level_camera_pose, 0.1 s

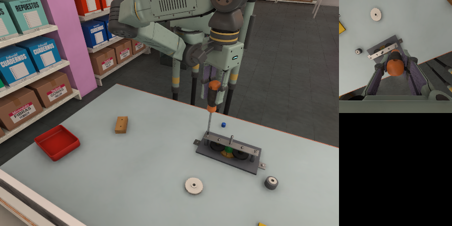R 122 304 462, -1 100 0, -58 0 81, 30. Base. Camera 520, 0 63 78, 100 0 0
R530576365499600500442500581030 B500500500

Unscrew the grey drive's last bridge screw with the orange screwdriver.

R531577365499600499420500560000
